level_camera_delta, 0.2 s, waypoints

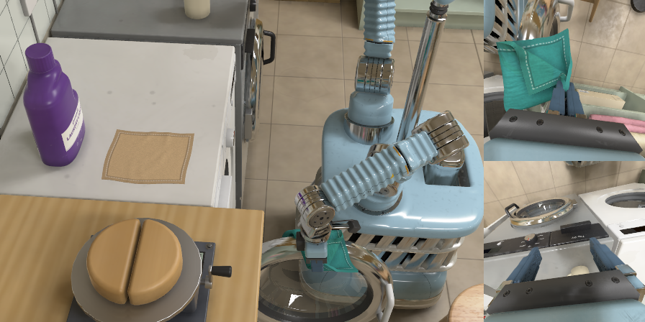R 97 1068 1715, -26 97 2, -8 0 -100, 94. L 184 1342 909, 11 99 -1, -8 0 -100, 8. Camera 2011, 0 73 68, 100 0 0

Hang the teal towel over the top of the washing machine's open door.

R500500500 L500500500500500500497
